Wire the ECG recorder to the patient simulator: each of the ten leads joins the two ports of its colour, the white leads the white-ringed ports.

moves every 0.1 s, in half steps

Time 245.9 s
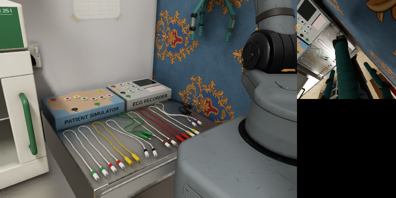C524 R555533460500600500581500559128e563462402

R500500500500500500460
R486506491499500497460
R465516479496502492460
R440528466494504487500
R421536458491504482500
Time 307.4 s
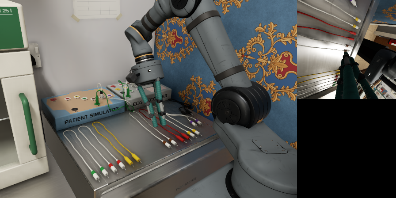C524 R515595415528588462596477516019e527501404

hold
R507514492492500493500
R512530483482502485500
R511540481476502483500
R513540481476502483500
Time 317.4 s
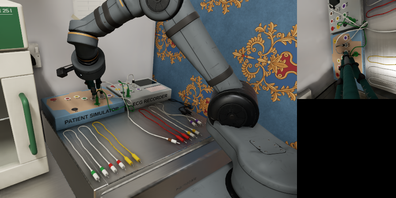C524 R455581451493578562594527477020e508501386

R544462452472482482500
R551470452472482484500
R556480454472482484500
R564488456472482482500
R566494457472482482500
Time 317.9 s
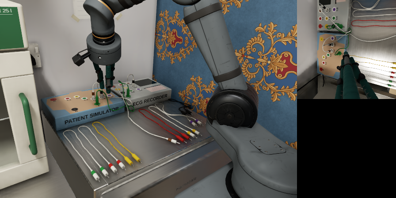C524 R470575439497592540599508490020e521493383

R569498460472482482500
R572504464472480482500
R573510466472480482500
R573514466471482479500
R572520470471482479500
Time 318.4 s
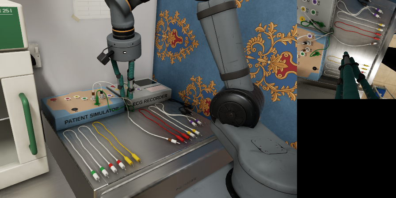C524 R489577429507598516599491509020e530490385

R571524472472482482500
R573526472472482482500
R571528474472482482500
R566534474472482482500
R561538477472482482500
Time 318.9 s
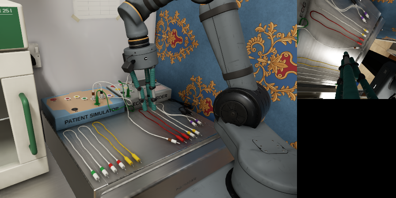C524 R508585421522597493593481531020e533492390

R553536480474482483500
R541534485474480483500
R532532488474480483500
R520528492478484484500
R513520494487490489500
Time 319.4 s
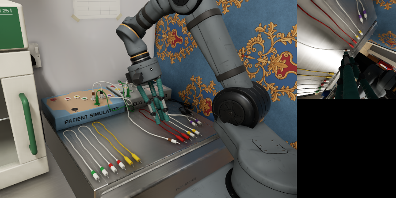C524 R517594418539589477583477550020e525498399

R508512496493496495500
R503506497498498499500
hold
R500502500
hold
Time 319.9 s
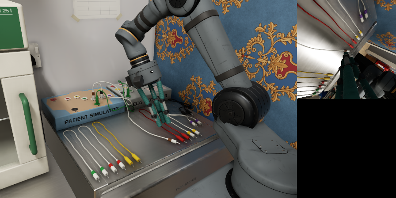C524 R518595417540588476582477552020e524500400

hold
hold
R508514494495500490500
R518530489488500479500
R519540488486500474500
R519540488486502474500
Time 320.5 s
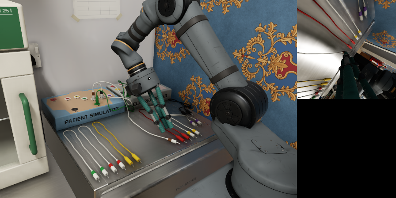C524 R521602415553579468578469554020e514509407

R518534489488500481500
R513532494492500487500
R508524496496500492500
R503516499
R500508500
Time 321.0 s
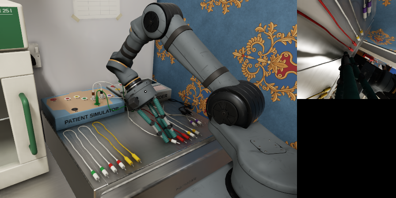C524 R524608414560571464575465556020e510515410

hold
hold
R500506500499500502490
R500506500499500502490
R500506500500500500490
R501504498500500500492
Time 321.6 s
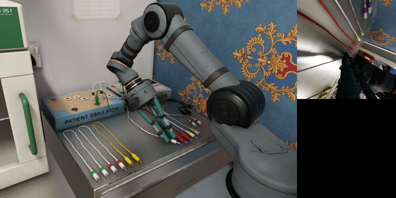C524 R524608414560571464575465556014e510516410

R501504498500500500493
R501504498499500502493
R501504498499500502493
hold
R499496502504502501500
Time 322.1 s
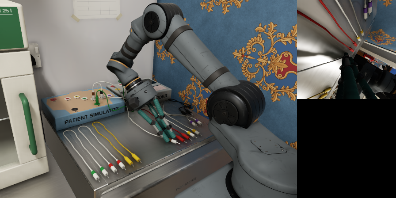C524 R524608414560572464575465556012e510516410

R496482505511506506500
R494468513518512508500
R490460522524516510500
R484458533528518512500
R482454540528518512500
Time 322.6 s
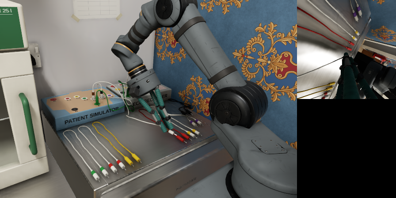C524 R521600419549582472584463540013e518506405

R481454544528518512500
R477456549528518512500
R475458553528518512500
R474460557530518512500e525486488
R473462559530516512500
